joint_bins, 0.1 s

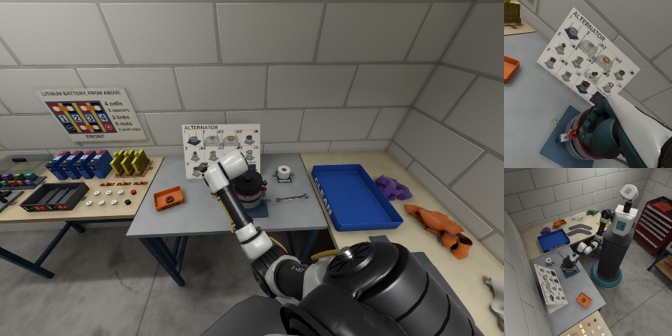R joints 23 4 101 -15 -91 28, 521 -305 185, 1 1 -100, 83 -55 0, 1, tips 15 35 124, 16 58 125, 6 44 66, -10 41 58, -21 40 53. Torso joints 443. Base. Head -37 41. Camera 59 -54 733, 60 -45 -66, -60 -80 0

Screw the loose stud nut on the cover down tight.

130 127 125 123 125 136 0 128 125 129 128 132 130 128 128 128 128 128 128 128 128 128 128 128 128 128 128 128
